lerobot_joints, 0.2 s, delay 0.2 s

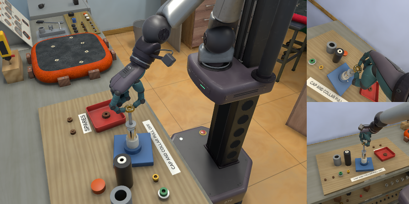R joints -73 16 -51 112 21 22 1, 483 226 984, -2 10 -99, 98 19 0, 14, tips 17 26 107, 17 66 108, 6 45 63, -10 43 56, -22 42 51. Torso joints 618. Camera 596 759 1478, -25 -72 -65, -94 34 0
{"j1.pos": -72.9, "j2.pos": 15.7, "j3.pos": -51.5, "j4.pos": 111.9, "j5.pos": 20.5, "j6.pos": 21.7, "j7.pos": 1.0, "grip.pos": 15, "thumb_x.pos": 16.7, "thumb_y.pos": 26.0, "thumb_z.pos": 106.9, "index_x.pos": 17.3, "index_y.pos": 65.8, "index_z.pos": 108.3, "middle_x.pos": 6.3, "middle_y.pos": 44.9, "middle_z.pos": 62.6, "ring_x.pos": -9.9, "ring_y.pos": 42.9, "ring_z.pos": 55.6, "little_x.pos": -22.0, "little_y.pos": 41.6, "little_z.pos": 50.6, "t1.pos": 618.1}

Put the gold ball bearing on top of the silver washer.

{"j1.pos": -70.8, "j2.pos": 17.3, "j3.pos": -49.5, "j4.pos": 112.9, "j5.pos": 24.5, "j6.pos": 19.6, "j7.pos": -2.5, "grip.pos": 0, "thumb_x.pos": 16.6, "thumb_y.pos": 32.9, "thumb_z.pos": 103.8, "index_x.pos": 19.1, "index_y.pos": 56.5, "index_z.pos": 104.5, "middle_x.pos": 6.3, "middle_y.pos": 44.9, "middle_z.pos": 62.5, "ring_x.pos": -10.0, "ring_y.pos": 43.1, "ring_z.pos": 55.3, "little_x.pos": -21.7, "little_y.pos": 41.6, "little_z.pos": 50.5, "t1.pos": 618.0}
